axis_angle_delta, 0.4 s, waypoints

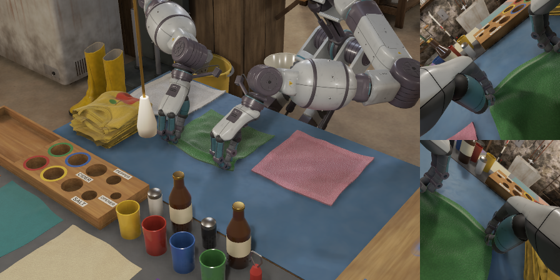R 836 246 821, 4 1 -100, 94 33 4, 0, tips 23 53 151, 30 73 154, 6 69 153. L 797 444 821, 3 0 -100, -100 -6 -3, 0, tips 23 -53 150, 29 -73 154, 6 -69 153. Base. Camera 1669 1528 1805, -50 -67 -55, -79 62 -3

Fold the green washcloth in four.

right position: 0.0 -0.1 -0.4; rotation: -0.38 0.93 -0.04 0.7; thumb: 0.2 1.9 -0.8; index: -0.1 -1.7 -0.6; middle: 0.0 -0.7 -0.3
left position: -0.1 0.0 -0.4; rotation: 0.32 0.95 -0.05 0.9; thumb: 0.1 -1.7 -0.7; index: -0.1 1.6 -0.6; middle: 0.0 0.5 -0.2
